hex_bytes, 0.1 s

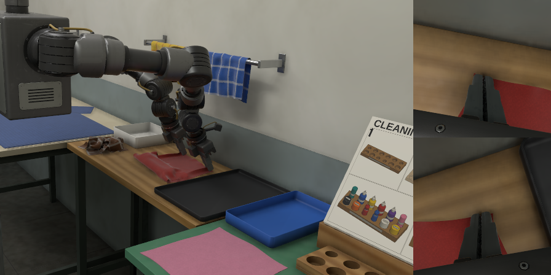R 41 582 1662, 37 90 24, 55 0 -83, 2. L -64 582 1832, 36 90 25, 58 0 -81, 2. Base. Camera 598, 1 27 96, 100 -5 0

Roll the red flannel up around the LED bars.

8017FB800800800800FCC8058057FB800800800FC4800800800
